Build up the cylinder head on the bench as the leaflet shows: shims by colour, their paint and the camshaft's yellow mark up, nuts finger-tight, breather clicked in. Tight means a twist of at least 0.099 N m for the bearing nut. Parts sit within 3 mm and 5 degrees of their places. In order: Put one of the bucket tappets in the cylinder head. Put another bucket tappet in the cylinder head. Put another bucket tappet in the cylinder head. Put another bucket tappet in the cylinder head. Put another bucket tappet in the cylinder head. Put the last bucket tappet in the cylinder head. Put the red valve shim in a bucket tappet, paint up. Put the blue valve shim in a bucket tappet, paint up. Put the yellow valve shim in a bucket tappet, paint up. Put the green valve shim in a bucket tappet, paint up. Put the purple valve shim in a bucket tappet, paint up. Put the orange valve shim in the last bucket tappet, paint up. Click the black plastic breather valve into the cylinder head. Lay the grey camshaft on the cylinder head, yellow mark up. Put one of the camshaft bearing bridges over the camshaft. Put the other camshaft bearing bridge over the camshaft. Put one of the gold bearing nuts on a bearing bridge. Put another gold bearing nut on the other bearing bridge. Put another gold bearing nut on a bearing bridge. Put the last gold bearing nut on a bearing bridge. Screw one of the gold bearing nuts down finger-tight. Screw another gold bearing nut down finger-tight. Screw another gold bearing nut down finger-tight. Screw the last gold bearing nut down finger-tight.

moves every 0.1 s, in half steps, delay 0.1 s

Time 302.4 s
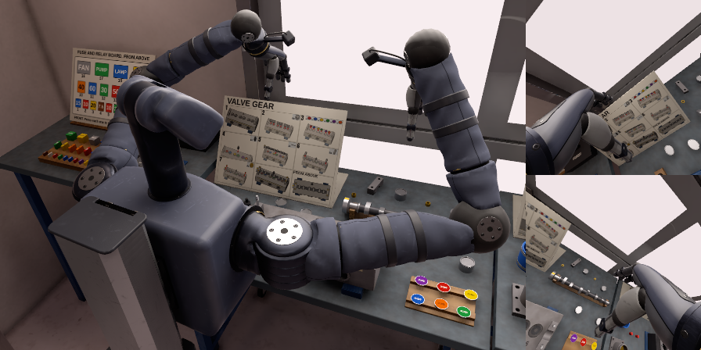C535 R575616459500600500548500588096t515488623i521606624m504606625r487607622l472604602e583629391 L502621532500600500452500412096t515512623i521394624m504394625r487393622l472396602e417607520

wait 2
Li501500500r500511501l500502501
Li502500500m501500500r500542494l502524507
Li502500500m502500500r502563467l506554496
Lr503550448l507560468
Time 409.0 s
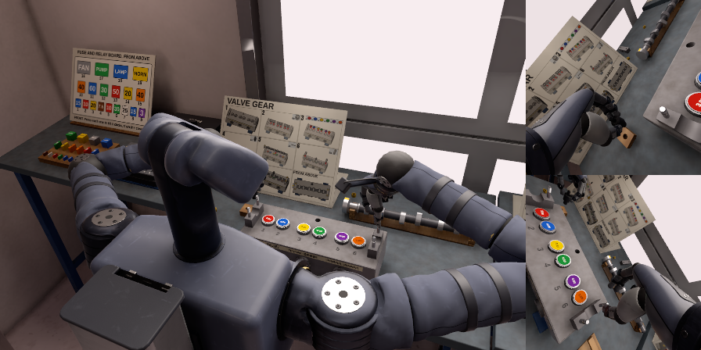C535 R556670451509600498492502600032t515523624i523570625m506570625r490541564l478539559e602633364 L481686504501600501419501442014t515468624i524439625m507439624r490457556l478458551e380644477

R595510538495524504500 L575462439t503478491e568488530
R592522538496524505500r500499501 L573468438e575490527
R590528537496524505500 L574472436e580488524
R589534536495524504500 L577476436t503476491i497515494m499511495e587484522
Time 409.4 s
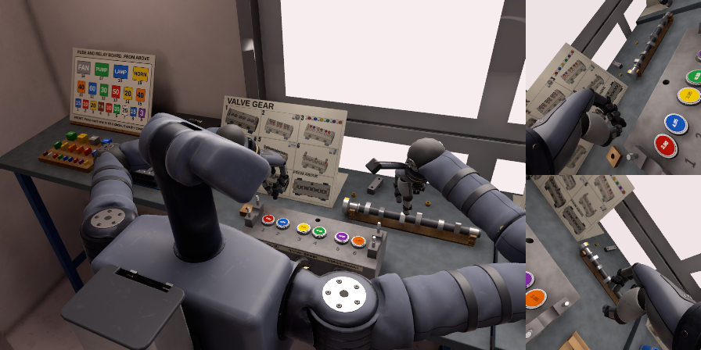C535 R576673459504600493510506599032t515523624i523570625m506570625r490540566l479539560e602634364 L497678491500600501419501442014t515468623i524439625m507440624r490457556l478458551e394642483

R589536536496524505500e498514522 L579480434
R587540534496524505500 L577484436i497516494
R584540535498524503500 L576486437
R581548532496524502500 L562500446
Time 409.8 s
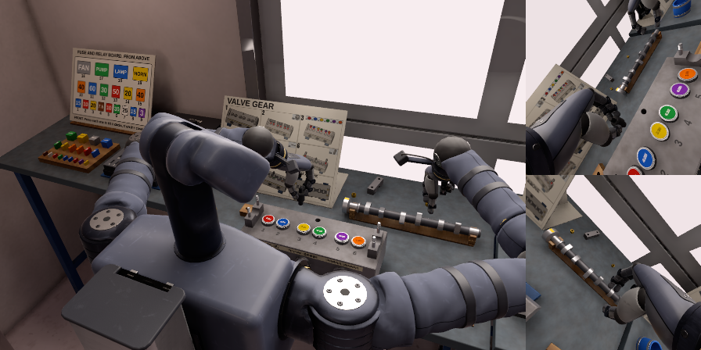C535 R595681467498599489527511596032t515523624i523570625m506570625r490540566l479539560e601637368 L514674477500600501419501442013t515468623i524439625m506440624r490457556l478458551e414637487

R578548533496522502500 L545504461
R563544526499516502500 L523504480
R544538519500508500500
R521520509 L498500499
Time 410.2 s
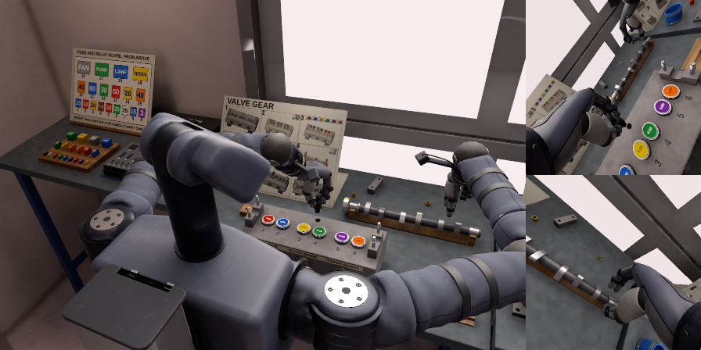C535 R611691473494599487540514591032t515523624i523570625m506570625r490540566l479539560e600640376 L522674470500600501419501442013t515468623i524439625m506440624r490457556l478458551e427637486

R505506504500502500500
hold
hold
hold
hold
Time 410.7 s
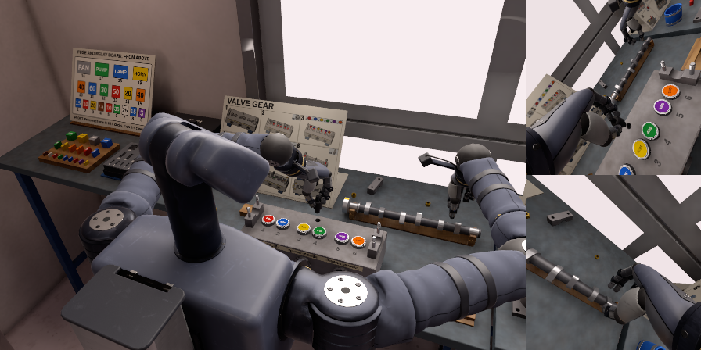C535 R612692474494599487541514590032t515523624i523570625m506570625r490540566l479539560e599641378 L522674470500600501419501442013t515468623i524439625m506440624r490457556l478458551e427638486

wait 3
L498512499504500498500
L498524499508500493500
L498528499506500495500
L498526499
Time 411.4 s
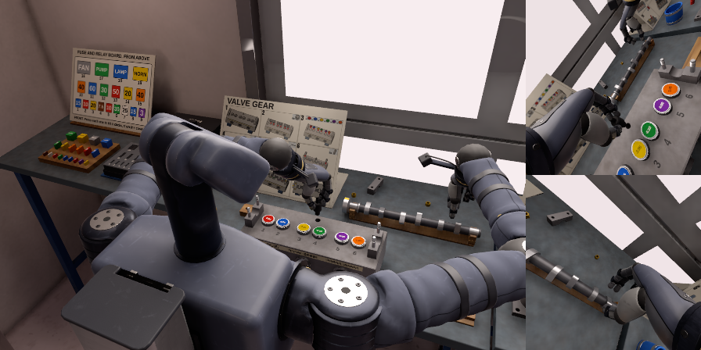C535 R612692473494599487541514590032t515523624i523570625m506570625r490540566l479539560e599641378 L522677470502600504419504442013t515468623i524439625m506440624r490457556l478458551e427639486

L500522500
L500518500t505476491
L500516500
L500516500
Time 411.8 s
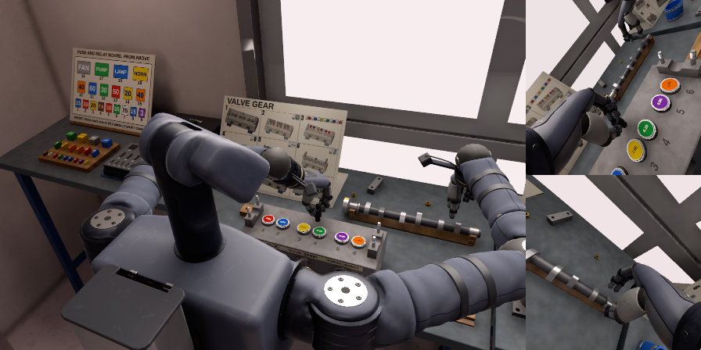C535 R612692474494599487541514590032t515523624i523570625m506570625r490540566l479539560e599641378 L522682470503600505419505442013t515468624i524439625m506440624r490457556l478458551e426642486

L498512499
hold
hold
L500510500
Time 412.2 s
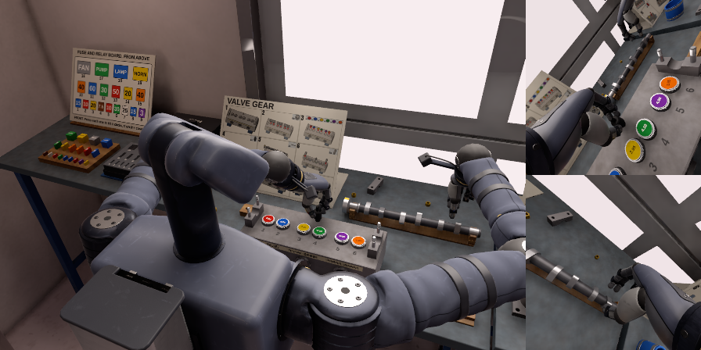C535 R612692473494599487541514590032t515523624i523570625m506570625r490540566l479539560e599641378 L522683470504600505419506442013t515468624i524439625m506440624r490457556l478458551e426643486

L499512502500500500500
L498514499
L498518499
L500520500
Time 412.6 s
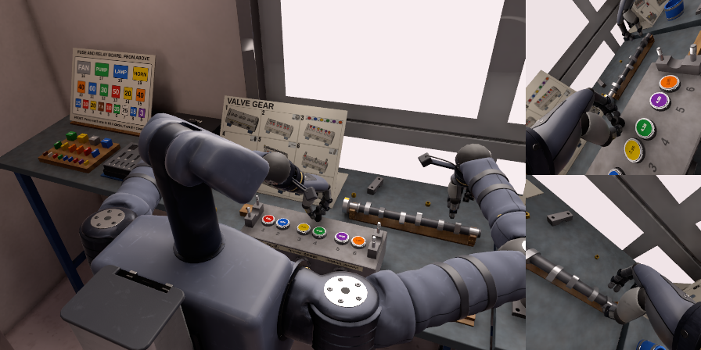C535 R612692473494599487541514590032t515523624i523570625m506570625r490540566l479539560e599641378 L522684470504600505419506442013t515468624i524439625m506440624r490457556l478458551e426644486

L499520502
L497522500t504475490i497516493
L497524500
hold
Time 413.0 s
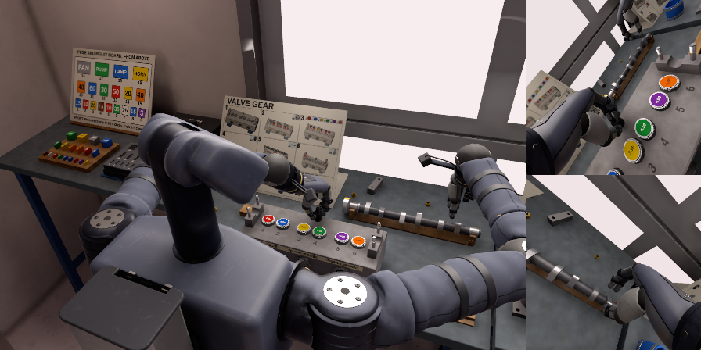C535 R612692473494599487541514590032t515523624i523570625m506570625r490540566l479539560e599641378 L522685470505600506419507442013t515468623i523440625m506440624r490457556l478458551e426645486

L500522500t503472488i498514495m499513494
Lt504471487i498515494
Lt504470487
L499518502i497516494m500514493
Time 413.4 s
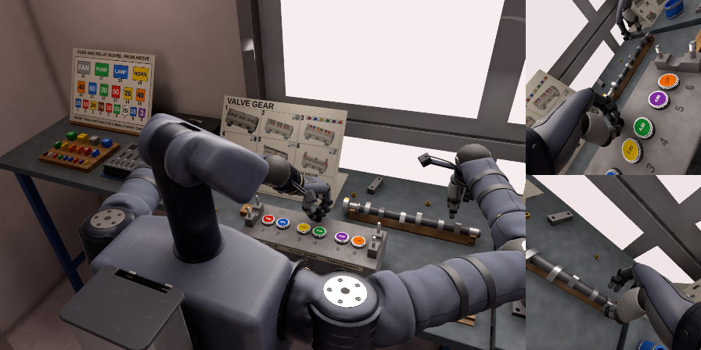C535 R612692473494599487541514590032t515523624i523570625m506570625r490540566l479539560e599641378 L522686470504600506419507442013t514467623i524439625m505440624r490457556l478458551e426645486

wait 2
L499512502
L499506502t505472488m500514494
L499500502
L499494502
hold
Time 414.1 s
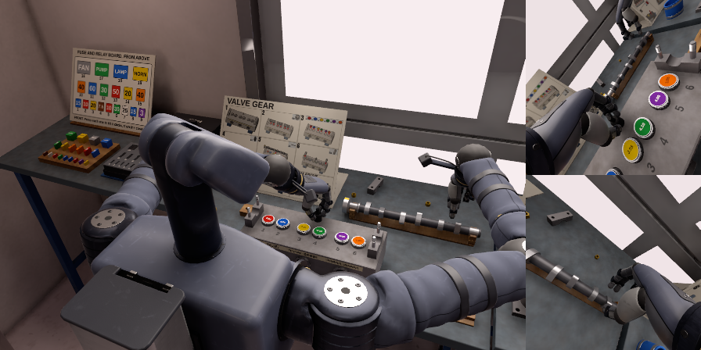C535 R612692473494599487541514590032t515523624i523570625m506570625r490540566l479539560e599641378 L522685470504600505419506442013t515467623i524439625m505440624r490457556l478458551e426645486

Lt504474489i497516494m500513493
hold
Lt504475490i497515494m500512494
R498500499 Lt504476491i497514495
L498502499
L498508499t502482494i498511496m500509496
L498510499t501494498i500504499m500503499
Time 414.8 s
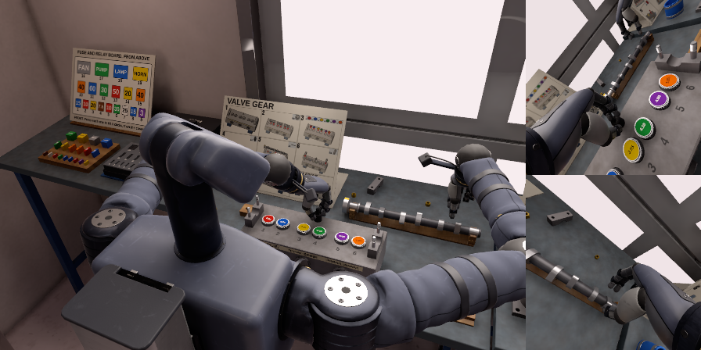C535 R612692473494599487541514590032t515523624i523570625m506570625r490540566l479539560e599641377 L522685470503600505419506442013t515467623i523439625m506440624r490457556l478458551e426645486

Lt500501500i500499500m500499500
L498508499t500502500i500498500m500498500
L498504499t500503500i500497500m500497500
L498498499t500504500i500496500m500496500
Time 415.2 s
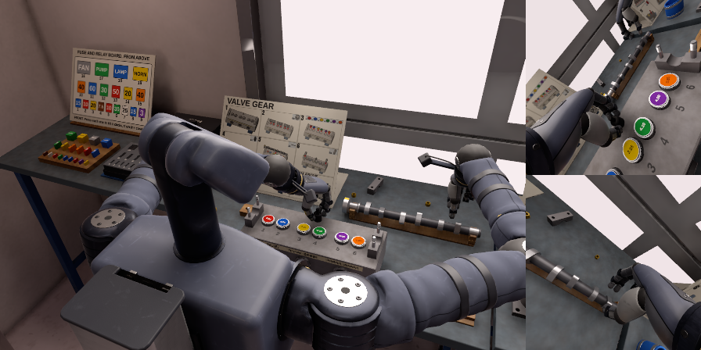C535 R612692473494599487541514590032t515523624i523570625m506570625r490540566l479539560e599641377 L522686470504600505419506442017t515469624i524437625m506438625r490457556l478458551e426645486

L500494500t500506500i500494500m500493500r500501502l501502502
Lt500504501i500496500m500495501r500502506l501503503
L500492500r500501504l501502506
L500472500e504478501
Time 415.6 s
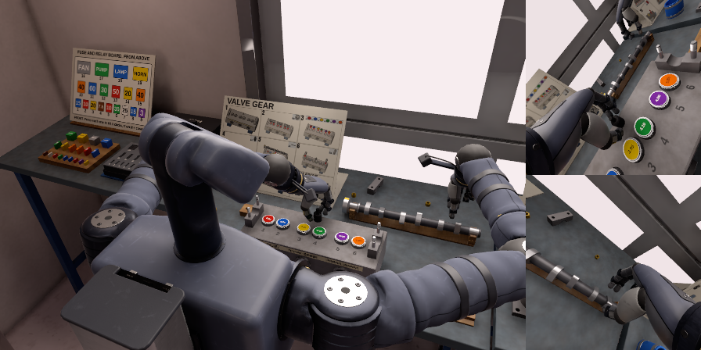C535 R612692473494599487541514590032t515523624i523570625m506570625r490540566l479539560e599641377 L522685470503600505419506442029t515475624i524431625m506431625r490459559l479460553e426645486

L503450500t500501500i500499500m500499500r500500502l500500503e506464502
L512442504500498500500l500500502
L525450514500494500500r500500502
L552476528501486498500r500500502l501500502
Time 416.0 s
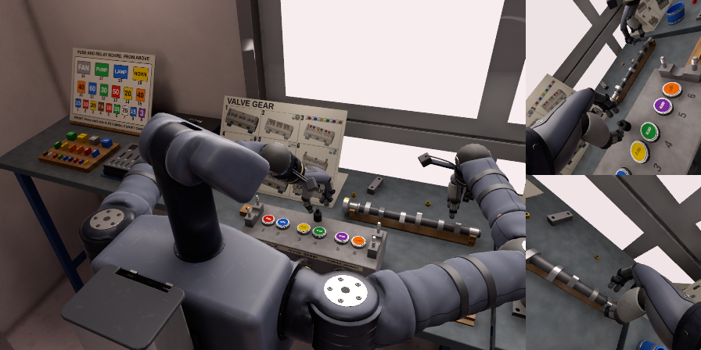C535 R612692473494599487541514590032t515523624i523570625m506570625r490540566l479539560e599641377 L523676471504600505419506442031t515476624i524430625m506430625r490459562l478461558e427639486

L575504540502476497500r500500502
L586524546504470495500r500500502
L587534547504468495500
L586538546504466495500r500501501e582512470
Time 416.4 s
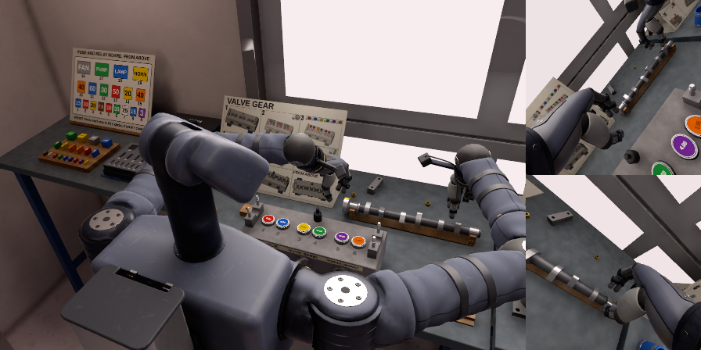C535 R612692473494599487541514590032t515523624i523570625m506570625r490540566l479539560e599641377 L537675479504600507429508430031t515476624i524430625m506430625r490459565l479461560e441639484

L583542544505466494500r500501501e588514462
L583546544505468494500e588518454
L579552541504470495500
L563546533504478495500
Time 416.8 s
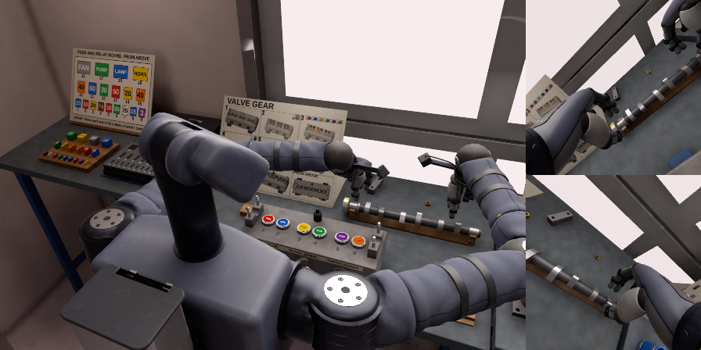C535 R612692473494599487541514590032t515523624i523570625m506570625r490540566l479539560e599641377 L556684489505599510449511415031t515476624i524430625m506430625r490460566l479461560e460642476

L543538523505488496500
L522524514504494498500
L506508505501498498500
hold
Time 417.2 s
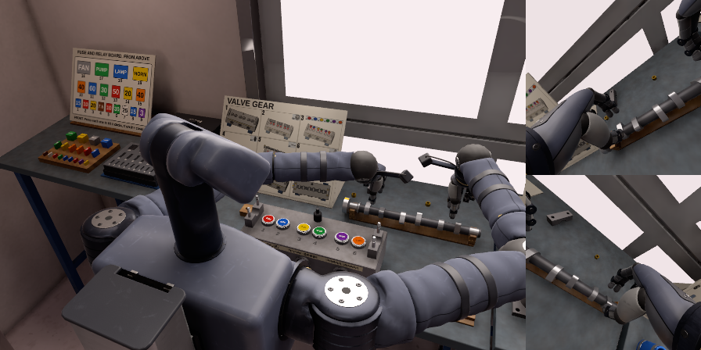C535 R612692473494599487541514590032t515523624i523570625m506570625r490540566l479539560e599642377 L566692494505599512459513410031t515476624i524430625m506430625r490460566l479461560e471645467

hold
R500518500 L501520498
R500538500501500498500 L501540498
R500554497 L501554498
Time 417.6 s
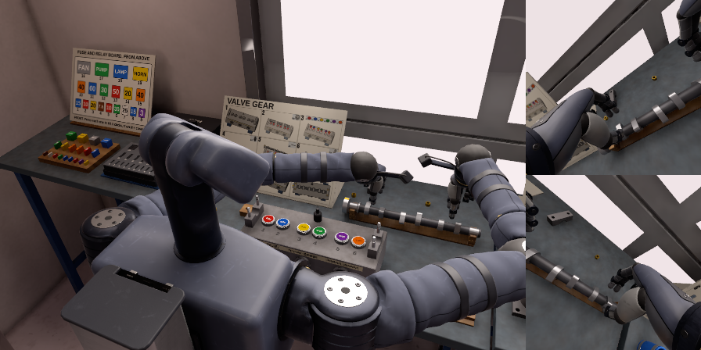C535 R612693473494599487541514590032t515523624i523570625m506570625r490540566l479539560e599642378 L566693494506599512459514410031t515476624i524430625m506430625r490460566l479461560e471646467

R500556497e500512497 L501558498
R501546498e499510502 L500548497501502498500
R500532500t500505500i500497500m500496500 L498532499t500496500i500504500m500501500
R497518500i500496500m500495500 L499518502t500495500i500505500m500501500
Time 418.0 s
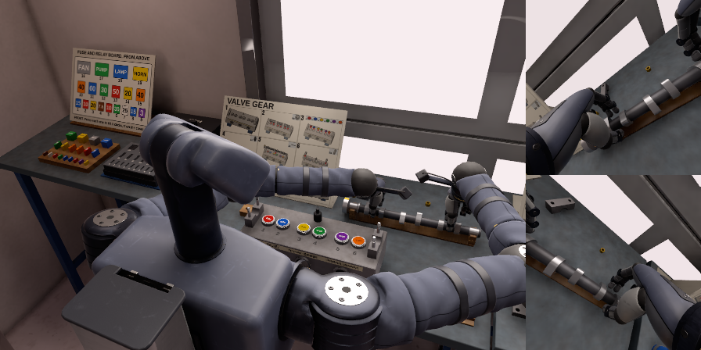C535 R612705473495599487541514590032t515523624i523570625m506570625r490540566l479539560e599645377 L566705494506599512458514410032t515476624i524430625m506430625r490460566l479461560e472653465

R497506500t500505500m500495500 L500508500i500505500
Rt500505500i500496500m500495500 Lt500496500i500499500
Rt500500499i500496500m500499500 Lt500496500
R500500500t500499500i501496500
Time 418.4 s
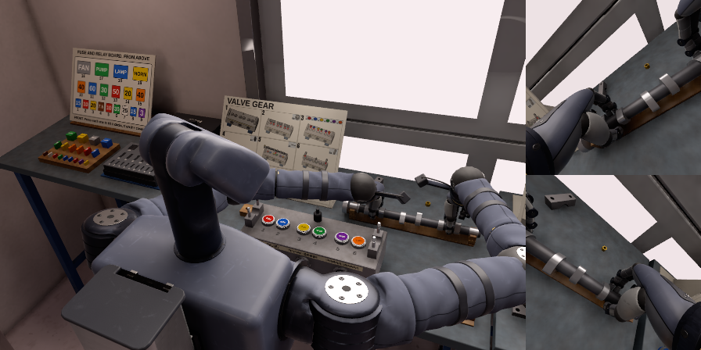C535 R612707473495599488541513590023t515528625i523566625m507565626r490540566l479539560e599646377 L566707494506599513458514410024t515471624i524433626m506430626r490460566l479461560e472654465

Ri501495500 L500500500t500496500
Rt501513497i500496499m499493498r500500499l500500499 Lt501493498i499506499m500505499r500500499l500500499
Rt503526492i498490496m499487495r500500497l500500497 Lt502486495i499510497m500508497r500500497l500500497
R498498499t504534486i497485494m499483493 L500496500i499509498l501500497
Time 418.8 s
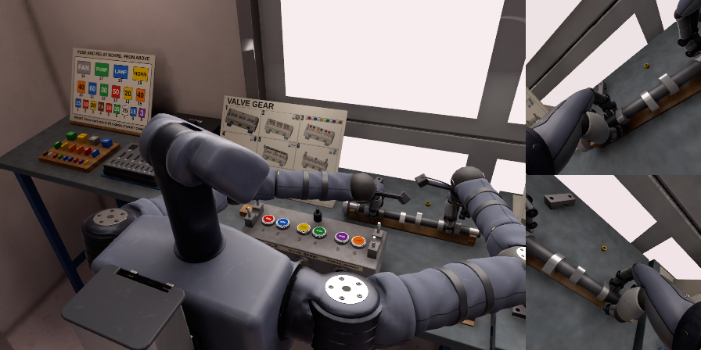C535 R612707473495599488541513590021t515528624i524564626m506565625r490540566l479539559e599646378 L566708494506599513458514410022t515468624i524432625m506431625r490460566l479461560e472654465

R498480499t503525491i498488496m499488495r500500497l501501497 L500478500t502483494i499509498m499507497r500500497
R497460498t503522492i499490496m499489495r500500497l501501497 L497458498t502480493i499510497m499508497r500500497l501499497e500472510
R482438494t503525491i499488496m499487495 L481438493t503477491i499511497m499509497
R461426488t504528489i499485495m499486493r500500497l500500498 L460430487t503473489i499512496m500509497r500500497l500500498
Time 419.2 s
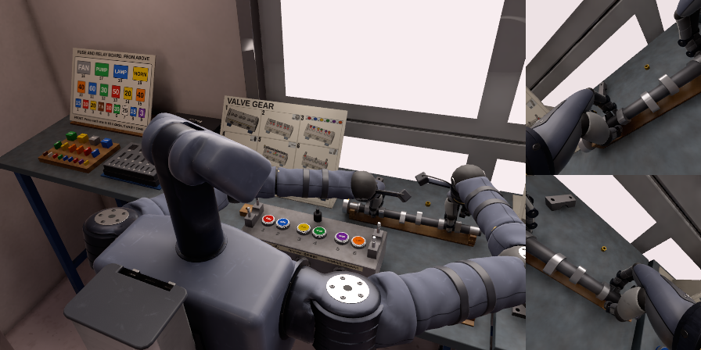C535 R612705473495599487541514590018t514530624i523564625m506564625r490540562l479540555e599645377 L566705494506599512458514410018t515468624i523435625m506435624r490460562l479461556e471652466

R441426485t504531487i498483494m499484492l500500498 L441440482503498500500t502485493i499508497m500507497r500499497l500500498
R425432483503500500500m500485493r500501497l500500498 L430446479t501490495i499508497m500506498l500500498
R410440486t504531486i499484494l500501498 L426448478t498516507i501497502m500496504r500500507l500500506
R495494504500500500500 L496500502t499513507i501498502m500497504 B500500500
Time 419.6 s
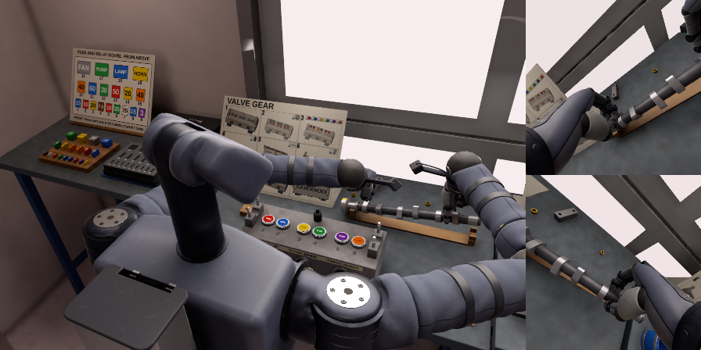C535 R606692467496599488544513589018t515531624i520564625m505563625r490540558l479540553e601641371 L557692490507599514458516410000t516449617i523442623m506444621r490459558l479460553e462646474

Rr500501499 L520522513498500499500t499509506i500499502m501499503
Rt501513494m499487494l500501499 Lt500500502i500502501m500503501
R498502499t501511496i500489497m499494498r499501499 Lt500496500i500504500m500504500
Rt501512495r499501499 Li500505500m500505500
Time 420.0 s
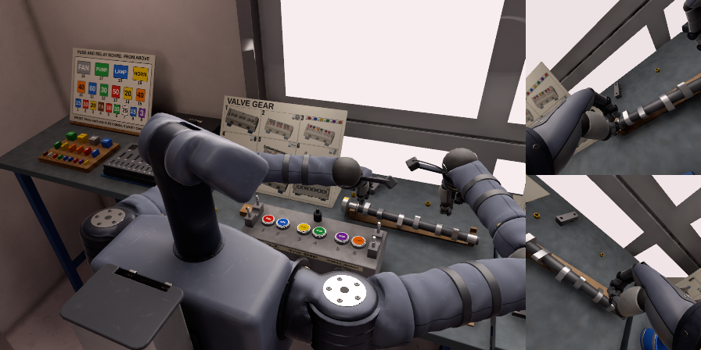C535 R605691469497599488544512589000t517550617i522557623m506552620r490541557l478541551e601641372 L556692491507599514459516410004t515460625i524441625m506442625r490460566l479461560e462647474

R501506496t501513494i499487496m500495498r499502499 L502500497i500505500m500505500
Rt501513494i498486495m500495499 L501500498i500505500m500504500
R500502500t497489507i500499502m501505506r500498510l501497509 Lt501493497i499504498m500503498l500500499
Rt497489506i500499502m501504506 L499500502t502480492i497509496m499509495r500500497l500500498
